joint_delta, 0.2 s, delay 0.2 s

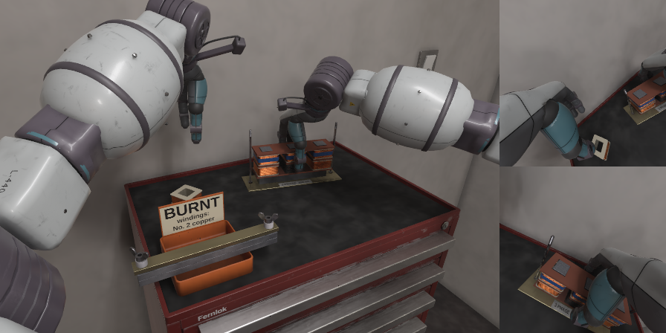R joints 133 19 -85 65 -115 73 -131, 1003 -25 70, 3 0 -100, 100 -1 3, 68, tips 21 13 153, 30 103 155, 6 102 154. L joints 136 36 -73 72 69 -82 33, 958 229 193, 3 0 -100, -100 1 -3, 68, tips 21 -14 153, 30 -102 155, 6 -102 155. Torso joints 299. Camera 235 292 455, 86 -23 -45, -25 -97 0

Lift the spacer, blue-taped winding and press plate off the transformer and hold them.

R501500500501500501501499t500501500i500499500m500500500 L500501500502500499501501t500500500i500500500m500500500
